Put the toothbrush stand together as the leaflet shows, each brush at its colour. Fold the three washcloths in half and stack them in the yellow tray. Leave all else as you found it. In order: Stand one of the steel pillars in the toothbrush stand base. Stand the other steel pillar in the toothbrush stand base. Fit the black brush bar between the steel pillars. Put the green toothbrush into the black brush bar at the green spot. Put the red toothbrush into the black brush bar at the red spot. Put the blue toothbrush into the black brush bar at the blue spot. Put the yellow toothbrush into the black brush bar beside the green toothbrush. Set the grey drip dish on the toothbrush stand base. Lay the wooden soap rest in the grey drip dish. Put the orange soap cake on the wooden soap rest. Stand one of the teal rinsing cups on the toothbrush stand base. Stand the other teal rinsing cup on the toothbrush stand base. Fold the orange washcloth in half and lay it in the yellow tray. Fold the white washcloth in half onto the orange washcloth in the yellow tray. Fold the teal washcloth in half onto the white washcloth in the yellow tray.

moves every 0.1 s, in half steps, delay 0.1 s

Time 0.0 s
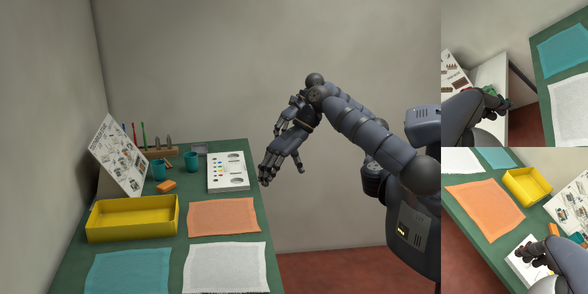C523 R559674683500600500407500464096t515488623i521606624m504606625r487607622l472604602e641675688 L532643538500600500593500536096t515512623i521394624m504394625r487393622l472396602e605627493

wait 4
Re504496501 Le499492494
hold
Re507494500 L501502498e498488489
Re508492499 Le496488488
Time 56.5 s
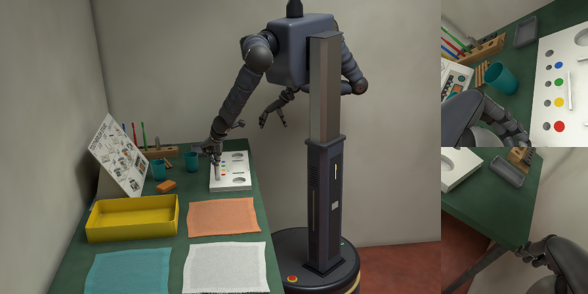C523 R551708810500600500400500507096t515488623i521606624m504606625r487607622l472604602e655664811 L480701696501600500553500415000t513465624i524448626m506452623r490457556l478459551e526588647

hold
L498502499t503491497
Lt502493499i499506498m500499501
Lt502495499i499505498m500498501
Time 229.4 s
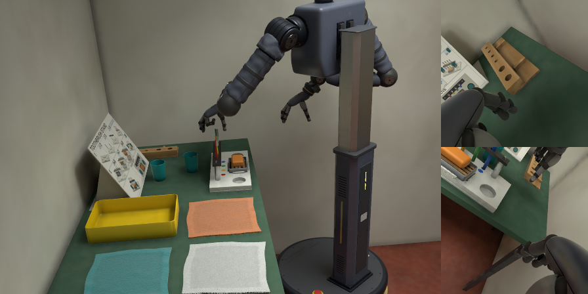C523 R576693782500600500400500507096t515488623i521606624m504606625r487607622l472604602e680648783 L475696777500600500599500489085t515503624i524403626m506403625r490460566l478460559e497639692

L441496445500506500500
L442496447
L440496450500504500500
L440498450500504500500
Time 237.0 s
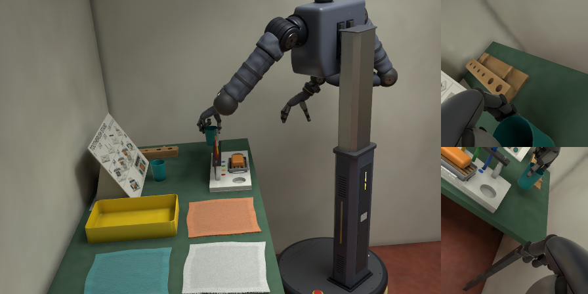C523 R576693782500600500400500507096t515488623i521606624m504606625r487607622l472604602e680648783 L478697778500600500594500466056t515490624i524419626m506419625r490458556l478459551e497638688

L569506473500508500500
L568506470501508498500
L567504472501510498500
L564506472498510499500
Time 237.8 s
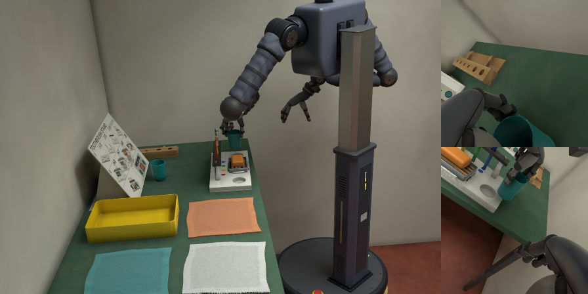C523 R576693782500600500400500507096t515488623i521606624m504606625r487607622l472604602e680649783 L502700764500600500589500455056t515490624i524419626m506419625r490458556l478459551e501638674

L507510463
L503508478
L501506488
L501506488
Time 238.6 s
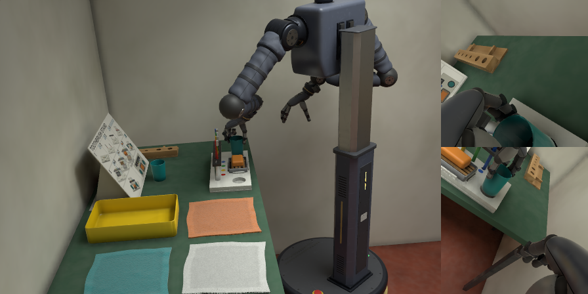C523 R576692782500600500400500507096t515488623i521606624m504606625r487607622l472604602e680649783 L504703755500600500588500453056t515490624i524419626m506419625r490458556l478459551e501635669

hold
L500502500
L498504499
L498504499
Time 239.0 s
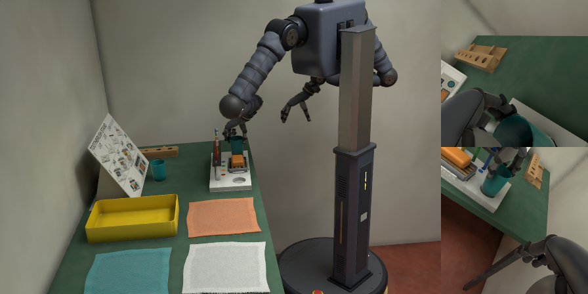C523 R576692782500600500400500507096t515488623i521606624m504606625r487607622l472604602e680649783 L504704755500600500588500453056t515490624i524419626m506419625r490458556l478459551e501635669

L500504500
L500506500
L500508500
L500510500
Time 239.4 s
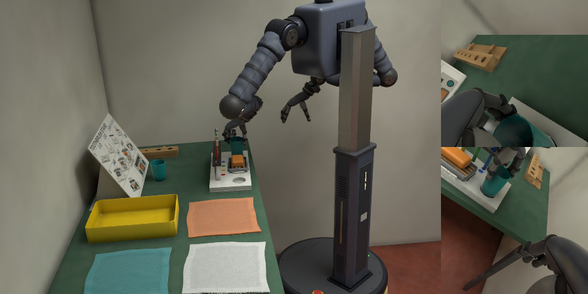C523 R576692782500600500400500507096t515488623i521606624m504606625r487607622l472604602e680649783 L503705755500600500588500453056t515490624i524419626m506419625r490458556l478459551e501635669

L500510500
L500510500
L500508500
L500508500
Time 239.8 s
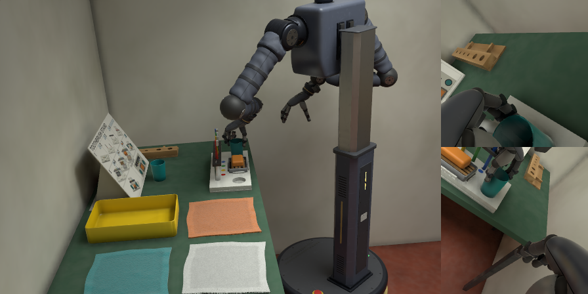C523 R576692782500600500400500507096t515488623i521606624m504606625r487607622l472604602e680649783 L503707755500600500588500453056t515490624i524419626m506419625r490458556l478459551e502636669

L500508500
hold
L500502500
hold
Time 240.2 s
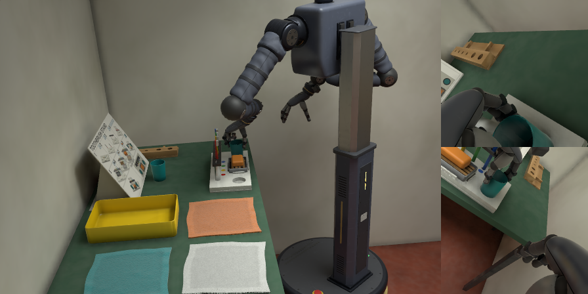C523 R576692782500600500400500507096t515488623i521606624m504606625r487607622l472604602e680649783 L503708755500600500588500453056t515490624i524420626m506419625r490458556l478459551e502636669

hold
L500502500
L500504500
hold
hold
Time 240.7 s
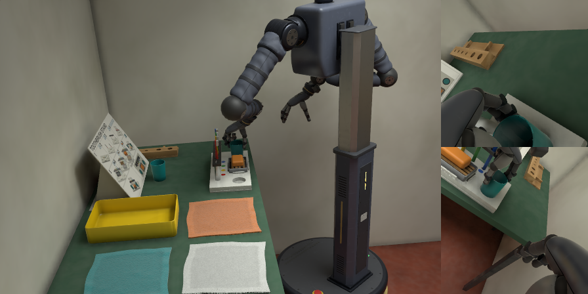C523 R576692782500600500400500507096t515488623i521606624m504606625r487607622l472604602e680649783 L503709756500600500588500453056t516490624i524420626m506419625r490458556l478459551e503637669

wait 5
L500502500t500495500i499502500m500502500
Lt501500500i500501500m500501500
Lt500502500i500498500m500498500
Lt500503500i500497500m500497500
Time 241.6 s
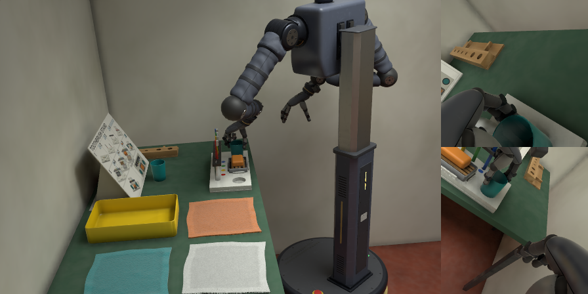C523 R576692782500600500400500507096t515488623i521606624m504606625r487607622l472604602e680649783 L503709756500600500588500453057t516491624i524419626m506419625r490458556l478459551e503637669

Lt500504500i500496500m500496500
Lt500507500i500491500m500491500r500501502l500501501
Lt499509500i500488500m500488500r500503503l500501504
Lr500501506l500501503
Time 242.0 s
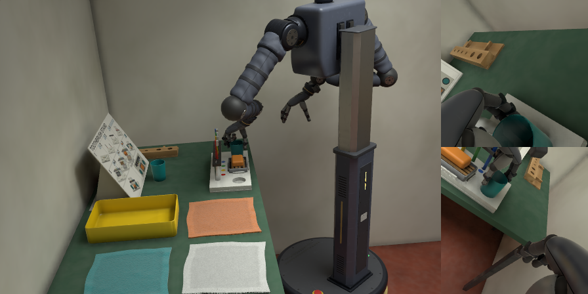C523 R576692782500600500400500507096t515488623i521606624m504606625r487607622l472604602e680649783 L503709755500600500588500453071t516497624i524411626m506411625r490459557l478459552e503637669

Lr500500504l501501505
Lr500501503l501501504
Lr500500502l501501504
Lr500500502l500500502
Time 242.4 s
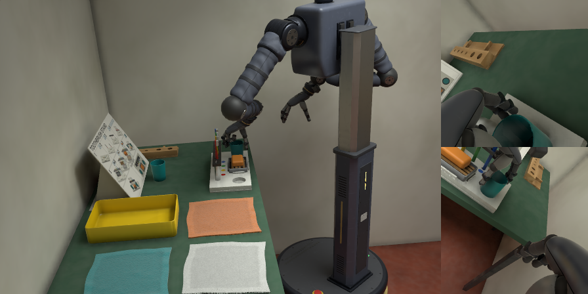C523 R576692782500600500400500507096t515488623i521606624m504606625r487607622l472604602e680649783 L503709755500600500588500453083t515503624i524405626m506404625r490460563l479461557e503637669

Lr500500502
Lr500500502l500500501
Lr500500502
L500490500
L500472500
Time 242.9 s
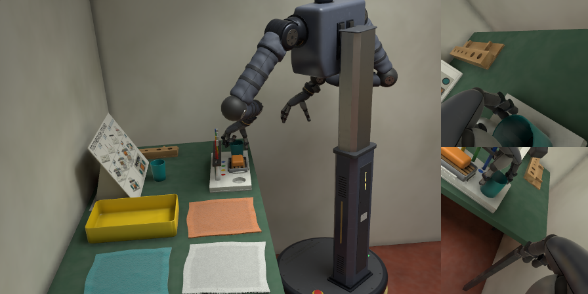C523 R576692782500600500400500507096t515488623i521606624m504606625r487607622l472604602e680649783 L503709755500600500588500453083t515503624i524405626m506404625r490460566l478461560e503637669

L500458500
L500456500
L500466500e486486500
hold
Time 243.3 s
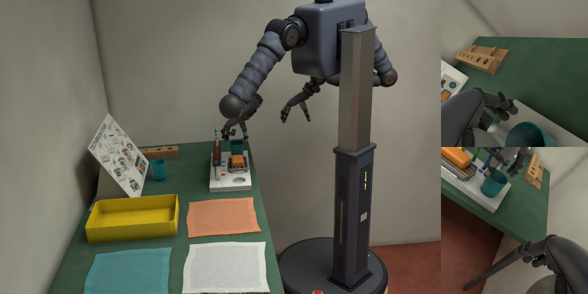C523 R576692782500600500400500507096t515488623i521606624m504606625r487607622l472604602e680649783 L503700755500600500588500453083t515503624i524405626m506404625r490460566l478461560e500634668

L500496500
hold
hold
L493488524500502500500t500501500i500499500m500499500
L485476548500504500500
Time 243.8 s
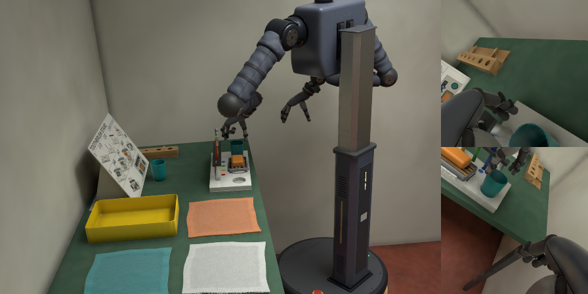C523 R576692782500600500400500507096t515488623i521606624m504606625r487607622l472604602e680649783 L503699755500600500588500453083t515503624i524404626m506404625r490460566l478461560e500633668

L481472558500504500500i500499500m500499500
L478474555500504500500
L461482544500506500500
L445490532500508500500
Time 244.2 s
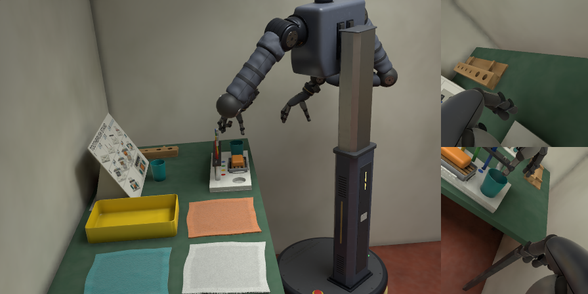C523 R576693782500600500400500507096t515488623i521606624m504606625r487607622l472604602e680649783 L499694766500600500587500451085t515504624i524403626m506403625r490460566l479461560e498636676

L434494527500510500500
L433496528500510500500e472476515
L433496528500510500500
L432496523500510500500
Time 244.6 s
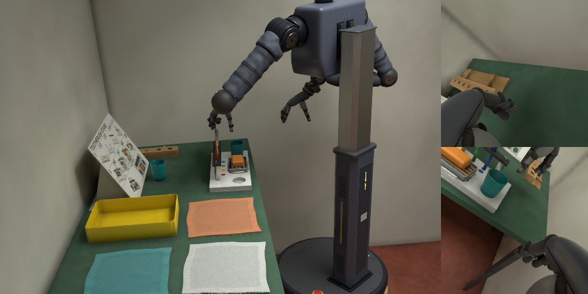C523 R576692782500600500400500507096t515488623i521606624m504606625r487607622l472604602e680648783 L486693773500600500583500445085t515504624i524403626m506403625r490460566l479461560e493632680

L429498493500510500500
L421500463503510500500
L418502446503512500500
L417504444500512500500
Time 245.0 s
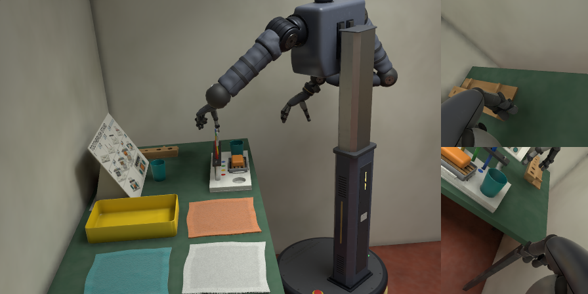C523 R576693782500600500400500507096t515488623i521606624m504606625r487607622l472604602e680648783 L470692772500600500579499439085t515504624i524403626m506403625r490460566l479461560e488626678

L418504446500512500500
L419504448500512500500
L428506439500512500500e486452471
L437510430502510501500e490452469
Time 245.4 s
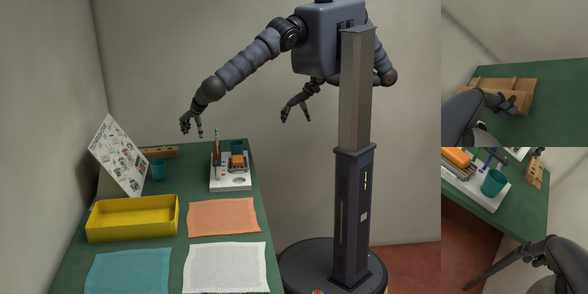C523 R576693782500600500400500507096t515488623i521606624m504606625r487607622l472604602e680649783 L451694759501600500572499430085t515504624i524403626m506403625r490460566l479461560e485613668

L440510425502510501500
L441512424500510500500
L440512425500510500500
L441512428500510500500
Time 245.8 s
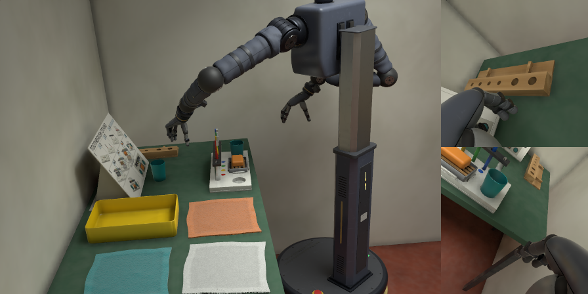C523 R576692782500600500400500507096t515488623i521606624m504606625r487607622l472604602e680649783 L437696742500600500566500425085t515504624i524403626m506403625r490460566l479461560e483605663

L444510433498510499500
L450508440500508500500e503500495
L455508446500506500500e509514494
L463514452500504500500e507518500
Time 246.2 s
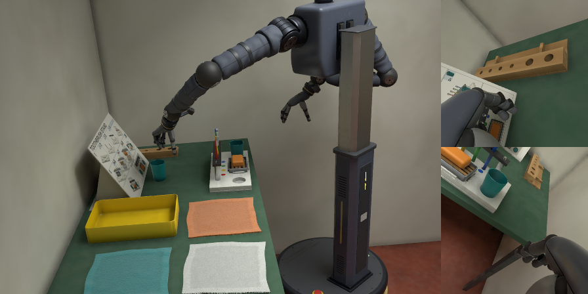C523 R575692782500600500400500507096t515488623i521606624m504606625r487607622l472604602e680648783 L425698728501600500562500421085t515504624i524403626m506403625r490460566l479461560e484603662

L465514460
L465514463
L474510471
L488506486
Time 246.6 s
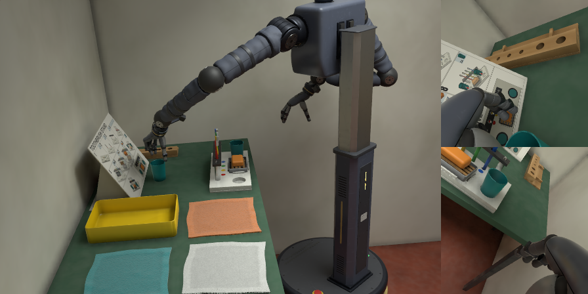C523 R576693782500600500400500507096t515488623i521606624m504606625r487607622l472604602e680648783 L418701720501600500561500420085t515504624i524403626m506403625r490460566l479461560e485607663

hold
hold
L502498501
L502506501
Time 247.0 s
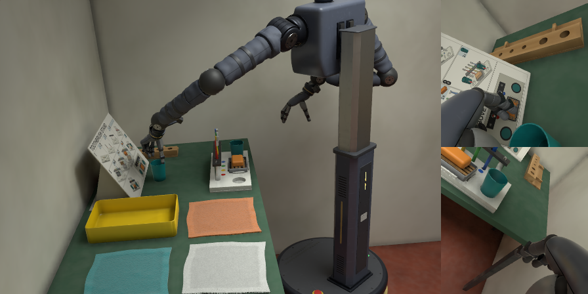C523 R576692782500600500400500507096t515488623i521606624m504606625r487607622l472604602e680648783 L417702718501600500560500420085t515504624i524403626m506403625r490460566l479461560e485609664

L505518503
L506528502
L503528500
L502528501
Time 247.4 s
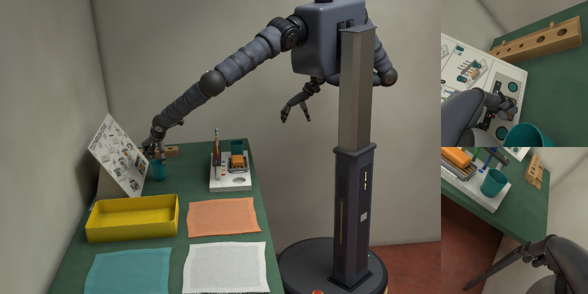C523 R576692782500600500400500507096t515488623i521606624m504606625r487607622l472604602e680648783 L417705719500600500560500420085t515504624i524403626m506403625r490460566l479461560e486611665

L499526502
L500522500
hold
hold
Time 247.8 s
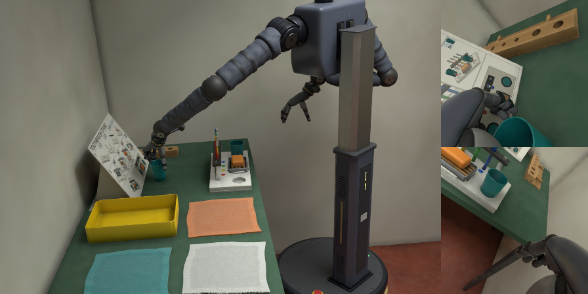C523 R576692782500600500400500507096t515488623i521606624m504606625r487607622l472604602e680648783 L418710719501600500560500420085t515504624i524403626m506403625r490460566l479461560e487616668

hold
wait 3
L502500501
L502498501
hold
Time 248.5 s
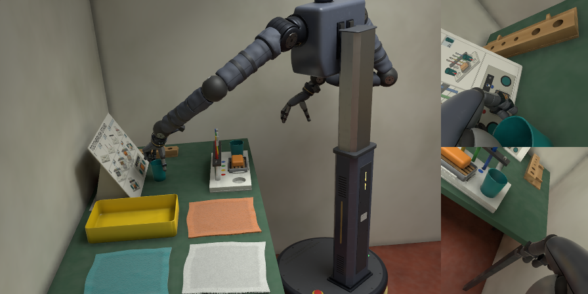C523 R576692782500600500400500507096t515488623i521606624m504606625r487607622l472604602e680648783 L418711719500600500560500420085t515504624i524403626m506403625r490460566l479461560e487616668

hold
hold
Lt500495500i500504500m500505500
hold
L500500500t500495500i500504500m500505500
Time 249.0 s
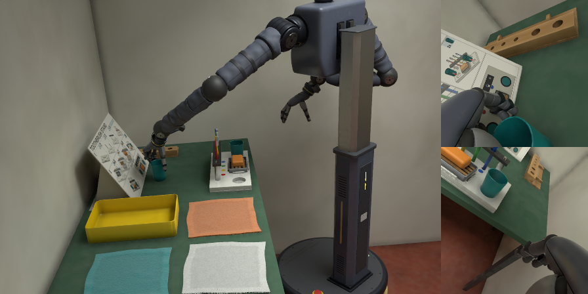C523 R576692782500600500400500507096t515488623i521606624m504606625r487607622l472604602e680648783 L418710719500600500560500420080t515501624i524406626m506406625r490460566l479461560e487616668

Lt500495500i500504500m500505500
Lt500495500i500504500m500505500
Lt500495500i500504500m500505500
Lt500496500i500504500m500505500
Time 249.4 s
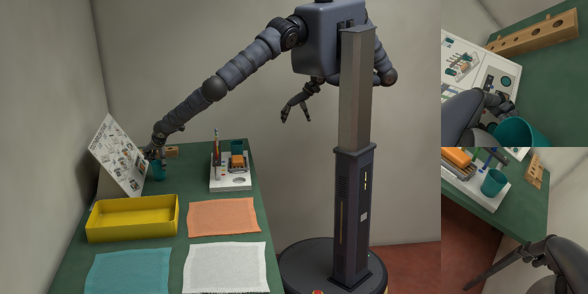C523 R576692782500600500400500507096t515488623i521606624m504606625r487607622l472604602e680648783 L418711719500600500560500420069t515495624i524411626m506412625r490460566l479461560e487616668

Lt500496500i500504500m500505500
Lt500496500i500504500m500505500
Lt500496500i500504500m500505500
Lt500501500i500504500m500501500
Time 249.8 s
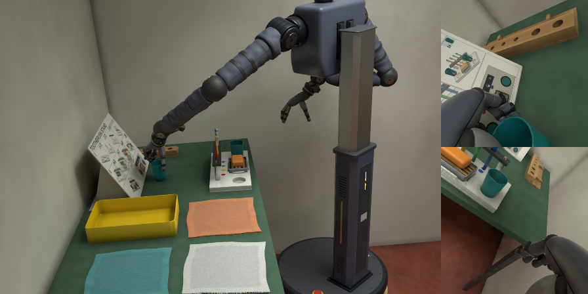C523 R576692782500600500400500507096t515488623i521606624m504606625r487607622l472604602e680648783 L418711719500600500560500420059t515491624i524415626m506418625r490460566l479461560e487616668

Lt500501500i500504500
Li500505500m500499500
Li500505500
Li500505500
Lt500495500i500501500m500503500
Lt501490499i500502499m500505499r500500498l500500498
Lt501489499r500500497l501500497
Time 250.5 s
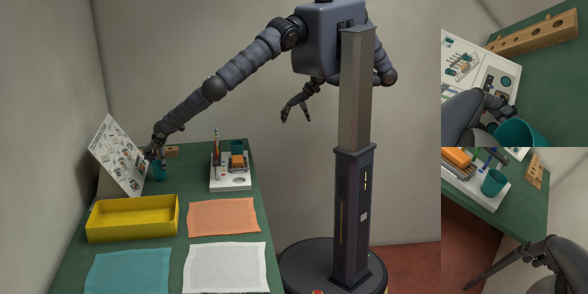C523 R576692782500600500400500507096t515488623i521606624m504606625r487607622l472604602e680648783 L418711719500600500560500420057t515492624i524421626m506419626r490460566l479461560e487616668

Lt501490500i499505499m500505499r500500497
Lt500491500i499506500r500500497l501499497
Lr500500497
Lr500500497l500500498
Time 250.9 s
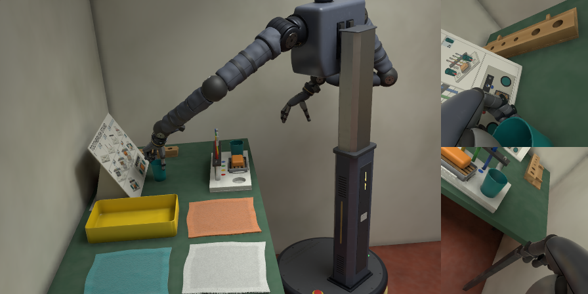C523 R576692782500600500400500507096t515488623i521606624m504606625r487607622l472604602e680648783 L418711719500600500560500420055t515490624i524421625m506419625r490460561l479460555e487616668

Lr500500497l500500498
hold
Lr500499497l500499498
L500494500
L500482500
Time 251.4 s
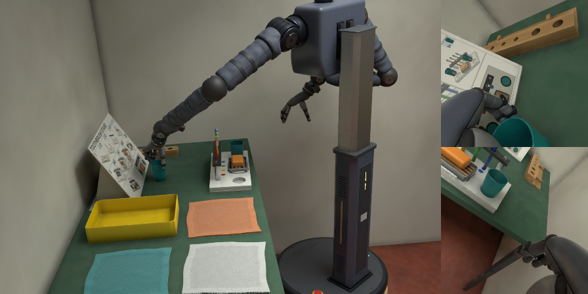C523 R576692782500600500400500507096t515488623i521606624m504606625r487607622l472604602e680648783 L418711719500600500560500420055t515490624i524421626m506419625r490460558l479460553e487616668

L500472500r500499499l500499499
L502470501
L513474485
L532480459r499499499l500500499
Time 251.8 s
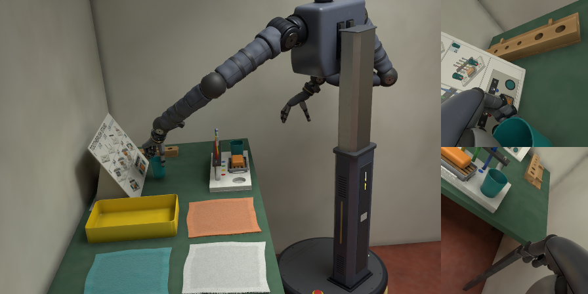C523 R576692782500600500400500507096t515488623i521606624m504606625r487607622l472604602e680648783 L418706719500600500560500420055t515490624i524421626m506419625r490459557l478459552e486612665

L544484438
L549486432
L545486436
L540488447e509452467
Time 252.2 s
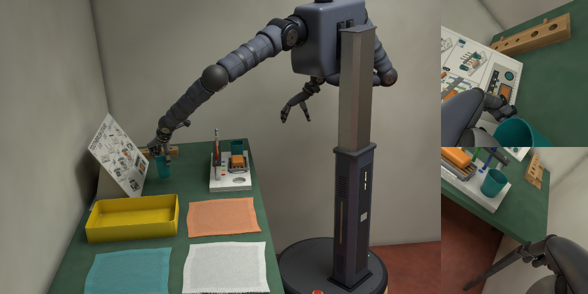C523 R576692782500600500400500507096t515488623i521606624m504606625r487607622l472604602e680648783 L427702706500600500561500420055t515490624i524421626m506419625r490458556l478459551e490600651

L535490454
L529492459
L527494463
L524494466
